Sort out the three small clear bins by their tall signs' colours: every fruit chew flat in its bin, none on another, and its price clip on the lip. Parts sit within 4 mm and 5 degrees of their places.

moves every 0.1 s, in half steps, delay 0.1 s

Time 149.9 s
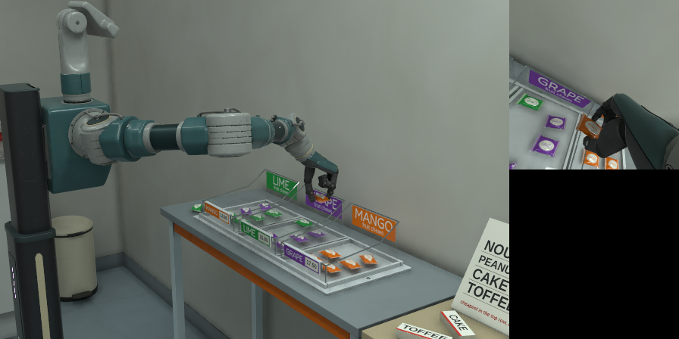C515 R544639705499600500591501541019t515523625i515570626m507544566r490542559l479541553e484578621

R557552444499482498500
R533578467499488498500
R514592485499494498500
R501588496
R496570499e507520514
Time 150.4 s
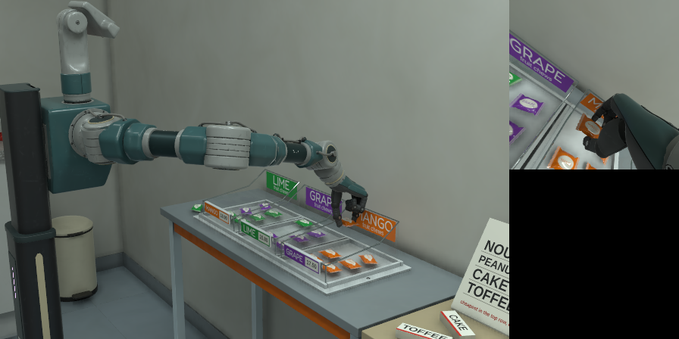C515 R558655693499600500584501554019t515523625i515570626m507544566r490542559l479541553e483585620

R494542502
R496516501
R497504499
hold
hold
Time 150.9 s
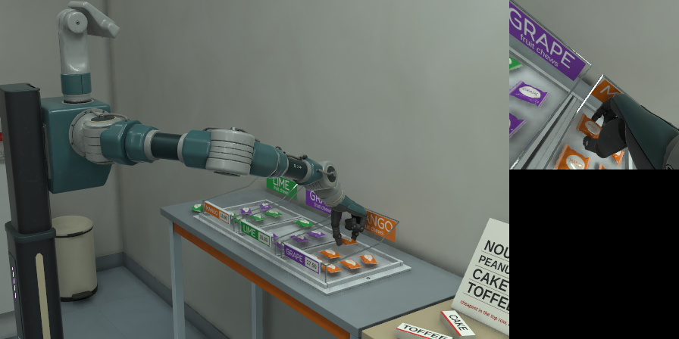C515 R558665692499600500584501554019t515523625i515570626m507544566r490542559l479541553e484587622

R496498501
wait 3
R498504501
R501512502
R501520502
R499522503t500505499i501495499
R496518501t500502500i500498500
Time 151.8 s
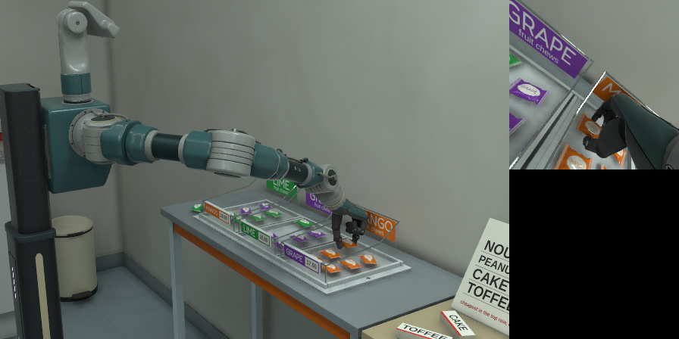C515 R558668692499600500584501554019t515523625i515570626m507544566r490542559l479541553e485589623

R496512499t500499500i500501500
R497506499t500499500i500501500
Rt500498500i500502500
Rt500498500i500503500
Rt500496500i500505500m500500501r500500501l500500501
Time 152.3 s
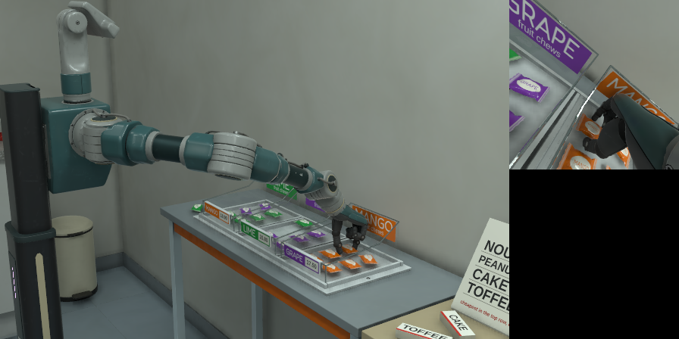C515 R559671692499600500584501554022t515521625i515572626m507544566r490542559l479541553e485590624

Rt500497500m500499504r500500502
Rm500500505l500499502
R496496501i500501499m499500505r500500502
R496484501t500500499i500500499m499500504r500500502l500500502
R496466501i500499500l500500502
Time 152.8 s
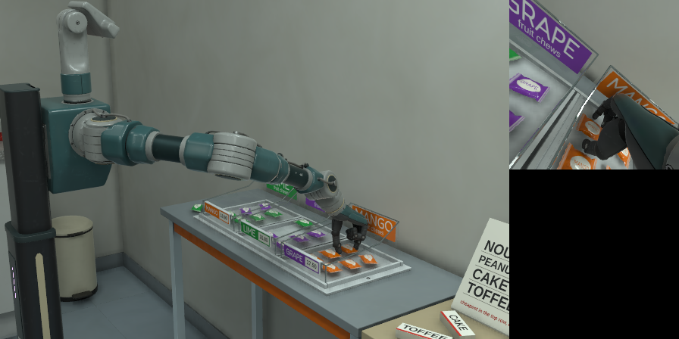C515 R558671692499600500584501554027t514518625i515576626m507544571r490541562l478540555e485590624

R489438500r499500502
R484414503t500499500i500500501l500500502e489468481
R476398515500502500500r500500502
R467392533500504500500
R452392557500508500500i500500499r500499501
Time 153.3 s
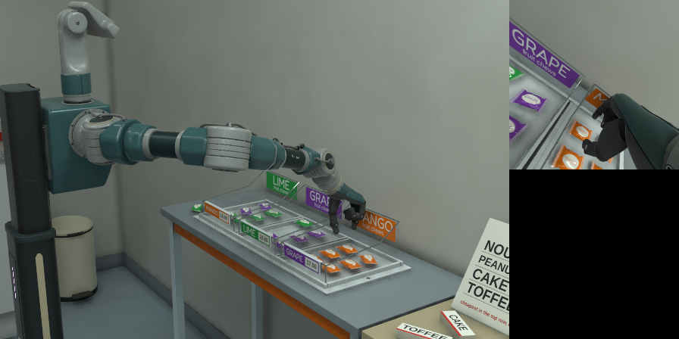C515 R556654693500600500585500553027t514518624i515577626m506543574r490541564l478540558e483584619

R436398578499510503500r500499501l501499501e508460523
R423418595499512503500e513456536
R416442600500514500500e517460549
R415470600500516500500
R416488600500516500500
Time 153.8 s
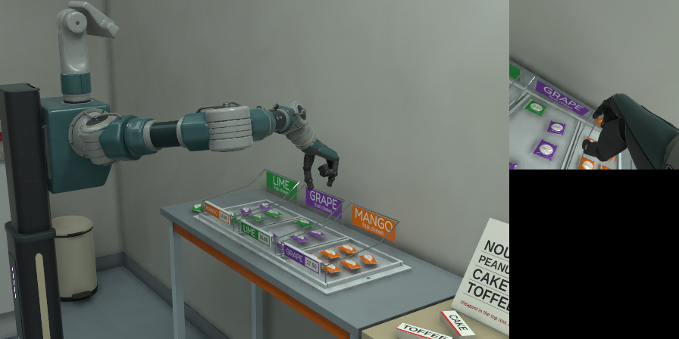C515 R539631713500600500590500544027t514518624i515577625m506544574r490540566l479539559e485573625

R417500601501514502500
R417506601501514502500e521482596
R415522600500514500500e518486604
R415542600500516500500e515500614
R416570600500516500500e512522623
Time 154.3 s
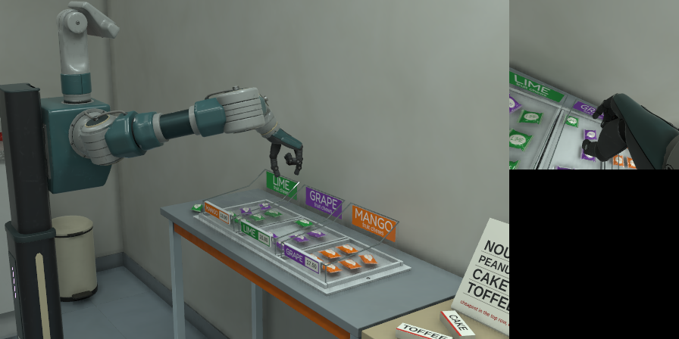C515 R518631739500600500595500532027t514518624i515577625m506544574r490540566l479539559e490568649

R418590599500514500500e505540628
R418600597500514500500e494554634
R421598594500514500500e483560627
R434586576500512500500e477556608
R450568556502510499500e478548576
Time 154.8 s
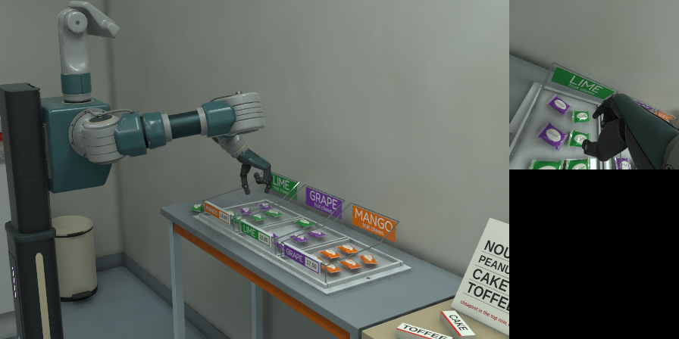C515 R496654765500600500598500518028t514518624i515577625m506544574r490540566l479539559e490579683

R471540532e484530546
R486518515
R495504504500500500500
hold
hold
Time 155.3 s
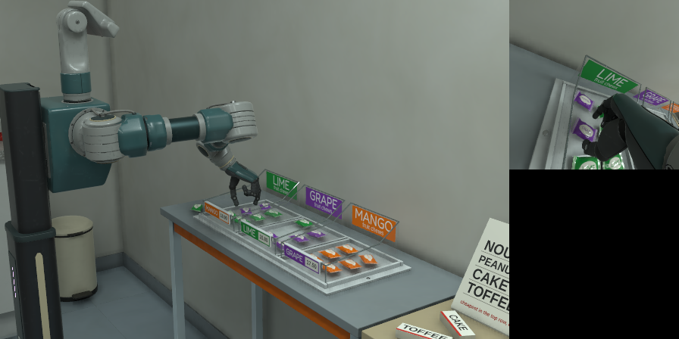C515 R489665774500600501599500514028t514518624i515577625m506544574r490540566l479539559e486586695

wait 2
R498506501
R498516501
R498526501497498499500
R498528501t501502500i500498500
R496524501t501505500i500492500
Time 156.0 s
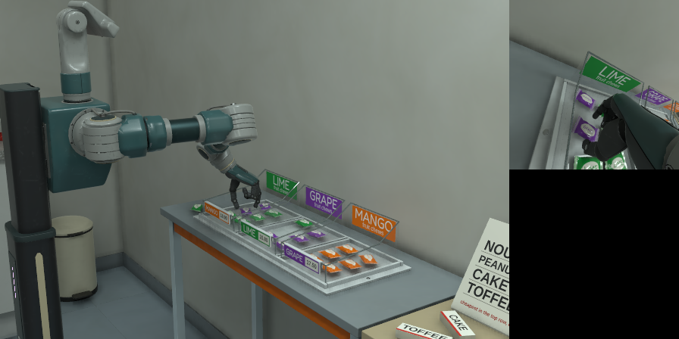C515 R489668774500600500599500514028t514518624i515577625m506544574r490540566l479539559e486587695

R497516499i500496500
R497510499t500504500i500496500
Rt500503500i500496500
Rt500504500
Rt499500500i500499500
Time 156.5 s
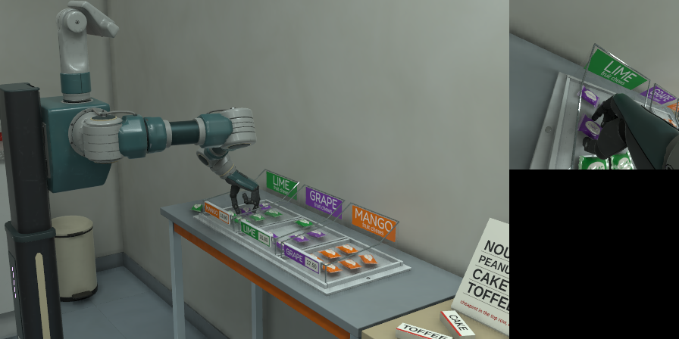C515 R489671774501600500599499515020t515522624i515571625m506543574r490540566l479539559e486590696

Rt500504499i500496499m500500499r500500499l500500499
Rt500505499i500495499m500500497r500500497l500500497
R497500499i501494499
R497488499m500500497r500500497l501500497
R499470496t501505499m500500497r500500497l501501498
R505440485500496500500e511458471
R517416469500490500500i500495499m500500497r500501498l500501498e517442452
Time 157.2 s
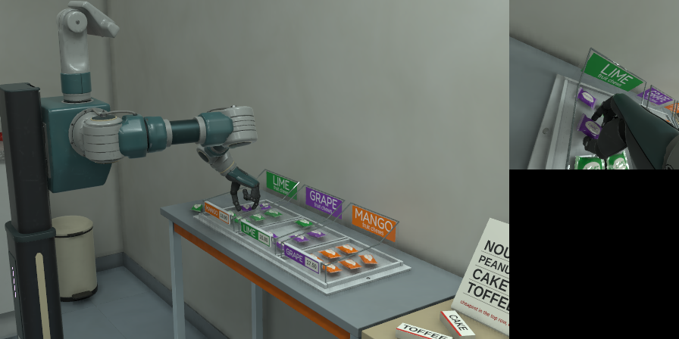C515 R489667773500600500599500515019t515523624i516570625m506544569r490540561l479540555e486589695

R534400441500484500500e524434413
R550400419501478502500e526438376
R558422401501474502500e520454357
R565444394500472500500e509472351
R565470394500472500500e498492356
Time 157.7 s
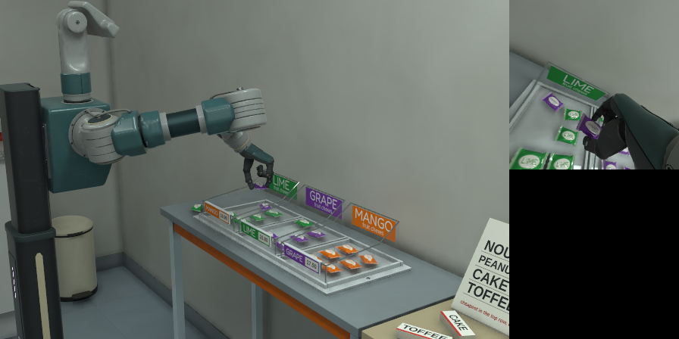C515 R502644753500600500594500533019t515523624i515570625m506544566r490541560l479540554e492573669

R561492398500472500500t500505499m500501500r500501499e489508368
R552518412500476500500e486518395
R542540432500482500500
R524568460499488498500
R510586480
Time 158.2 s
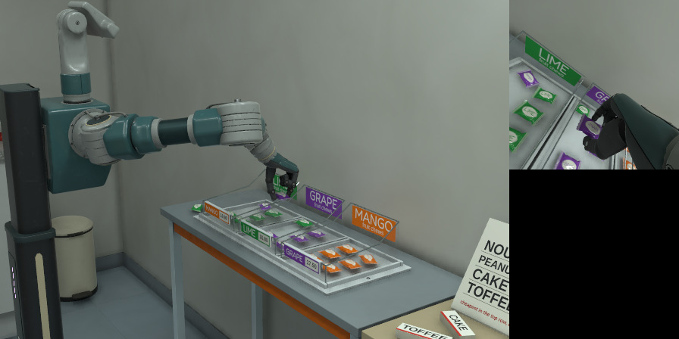C515 R516648731500600500585500552019t515523624i515570625m506544566r490542559l479540554e490575638

R502584493
R499566498500500500500e505528509
R496538501
R496516501
hold
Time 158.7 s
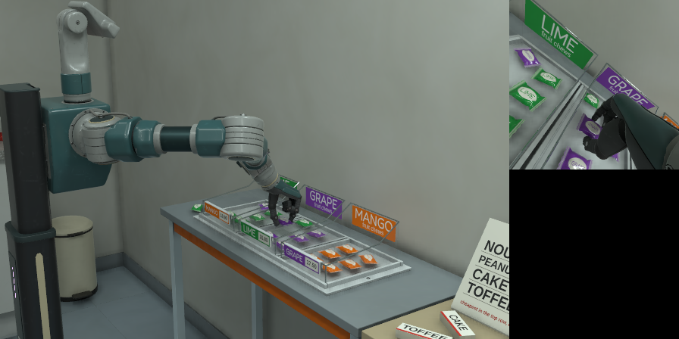C515 R517665729500600500585500553019t515523624i515570625m506544566r490542559l479540553e491583639

hold
R498498501
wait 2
R497506499
R497514499500498500500
R497520499
R497522499t500504500i501496500
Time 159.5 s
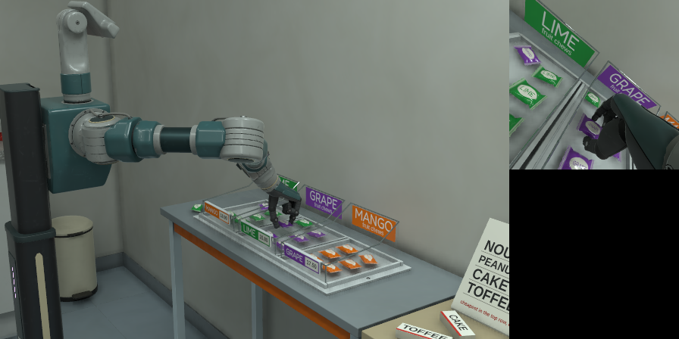C515 R517667729500600500584500554019t515523624i515570625m506544566r490542559l479540553e491585639

R496520501t500501500i500499500
R498514501t500499500i500501500
R498508501t500499500
Rt500498500i500502500
Rt500498500
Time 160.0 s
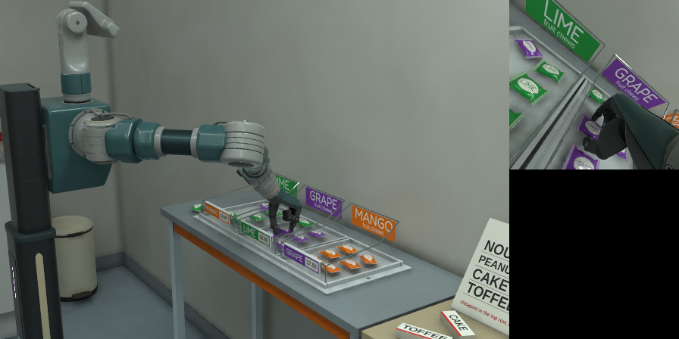C515 R517671729500600500584500554021t515522624i515571625m506544566r490542559l479540553e491587639

Ri500502500
Ri500502500
Ri500502500
R496498501i500502500
R496488501
R499474504
R507462514498498501500m500499503r500500502l500500502
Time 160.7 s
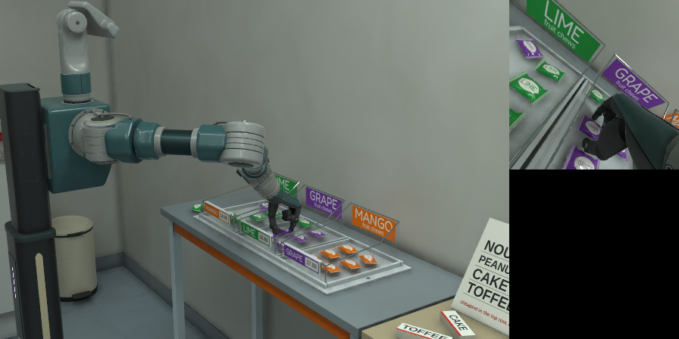C515 R517671729500600500584500554024t515520624i515574625m506544566r490542559l479540553e491587639

R516460528497496503500t500497500i500503500m500499505r500499505l500500503e505474526
R525472540496496506500t500491500i500508500m500500505l500500503e508478540
R525488542496494506500t500486500i500513500m500500504r500498503e508488548
R517496530t500483500i500516500m500500503r499500502l500500502
R507498514t500482500i500517500r500500502
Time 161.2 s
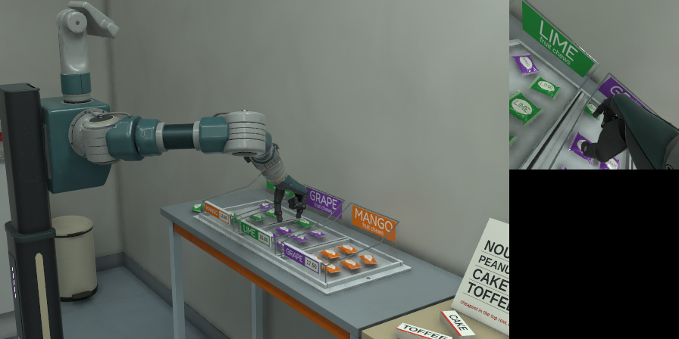C515 R522664736496600497582505557036t515512624i515583625m506544572r491540564l479540557e492582647

R499498504500500500500t500483499i500514499
Ri500509499r500500501l500499501
hold
Ri500502500
Rl501500501
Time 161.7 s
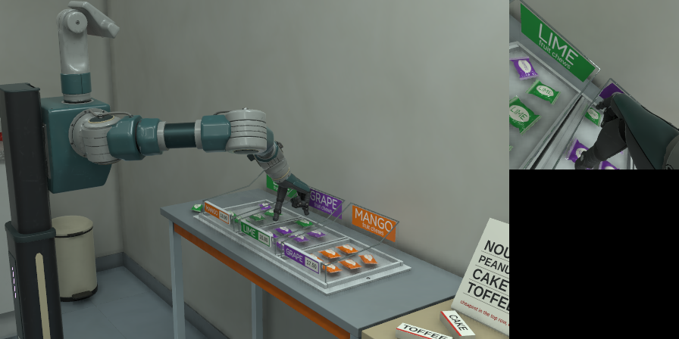C515 R523663738496600497582505557069t515489623i515604624m506543574r490540566l478540559e493582649

hold
hold
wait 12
R502502499
R504508501
R504512501
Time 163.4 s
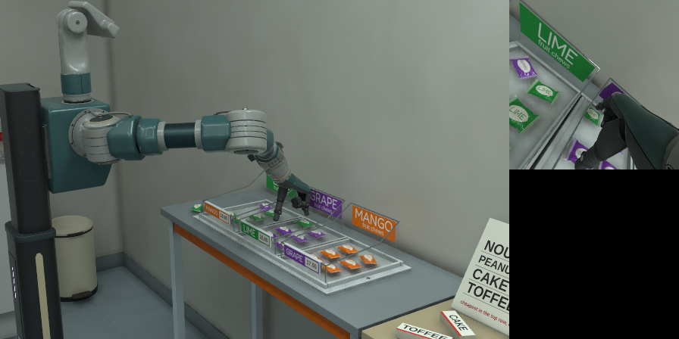C515 R524664738496600497582505557069t515489623i515602625m506543574r490540566l479540560e493582649

R503512501
R500510500
R497508499
R490504495
R482500491
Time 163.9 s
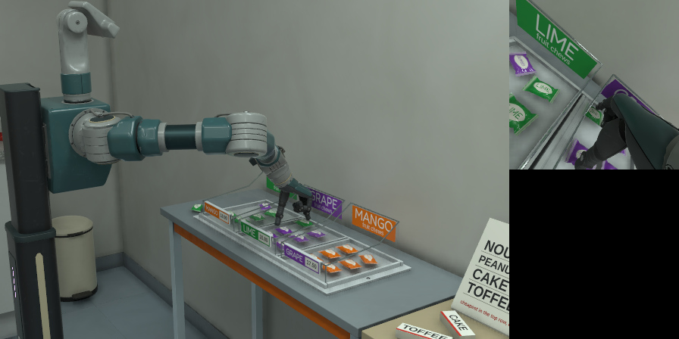C515 R525667738496600497582505557069t515489623i515602625m506543574r490540566l479540560e493584649

R479498488
R479498488
R479500488i500502499
R479498488t500505501i500497501
R487490492501500502500t500511501i500492501e498488494
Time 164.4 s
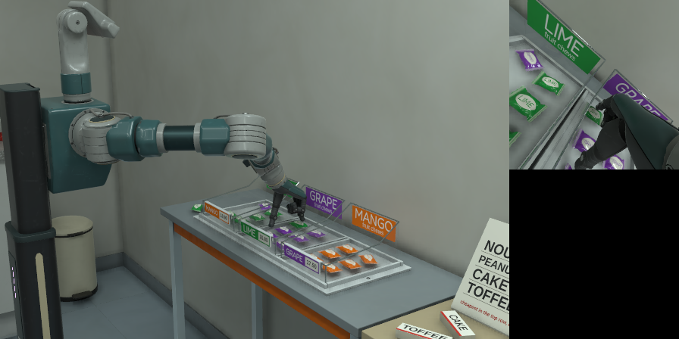C515 R520667735496600497582505557068t515489623i515602625m506543574r490540566l479540560e492584646

R498484501t500514500i500489500e499490498
R527486522502500495500t500511500i500491499e503496520
R551496537505500490500t500511500i500491499
R541498532t500513500i500489500
Rt500502500i500498500
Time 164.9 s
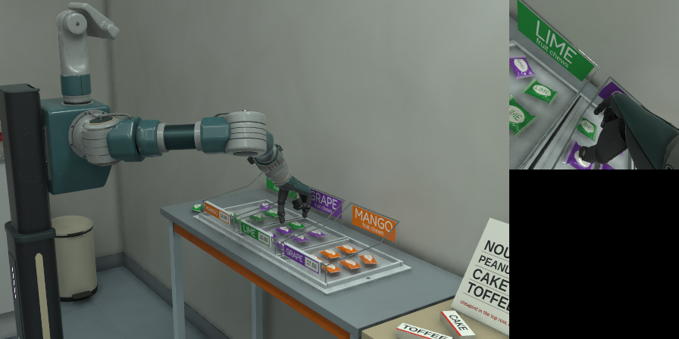C515 R526665739499600499582501558042t515508625i515586625m506543574r490540566l479540560e492583648

Rt500505500i500495500m500500499r500500498l500500499
Rt500500499i500498500m500500501r500499500l500499500
Rt500503500i500495500m500500501
Rt500504500i500496500r500500501
Rt500503500m500500499r500501500
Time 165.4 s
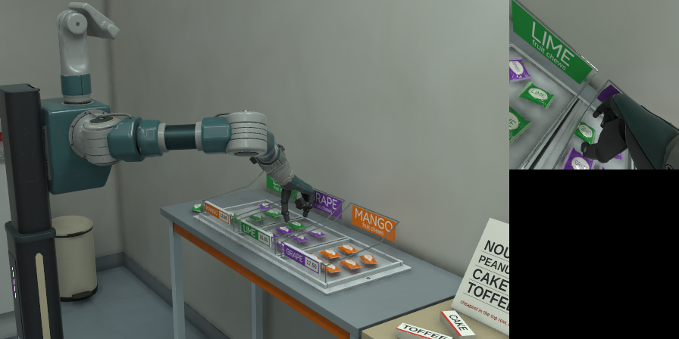C515 R527665740499600500582501557032t515514624i515579625m506543575r490540566l479539560e493583650

Rt500506500i500494500m500500497r500500498l500501498
Rt500499500i500499500m501500500r500500499l500501500
Rt500504500i500495500m500500499r500500499l500500499
Rt500499500i500502500m500500502r500500501l500500501
hold
Rm500500501
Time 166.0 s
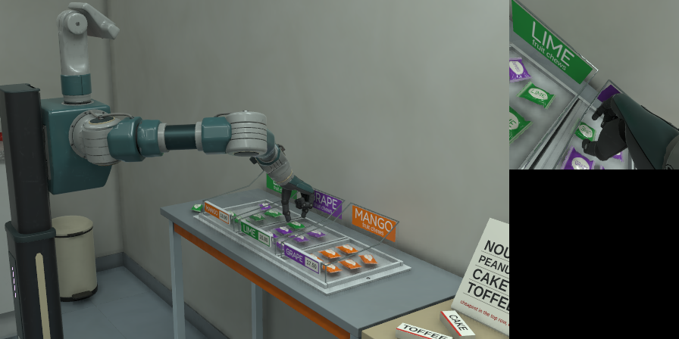C515 R527665740499600500582501557025t515519624i515574625m506543573r490540565l478539559e493583650

hold
hold
R496506499500502500500e501500504
R496516499e501504504
R496524499502502499500e501512504
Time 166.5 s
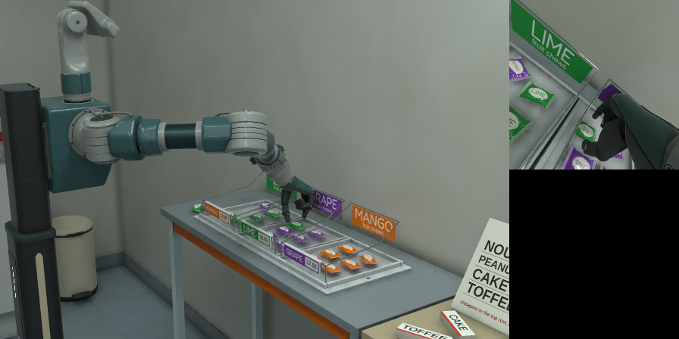C515 R527665740499600500582501557028t515517624i515576625m506543574r490540566l478539559e493583650

R496530499t500503500i500497500
R498524501t500505500i500495500
R496518501t500505500i500495500
Rt500504500i500495500
Rt500504500i500495500
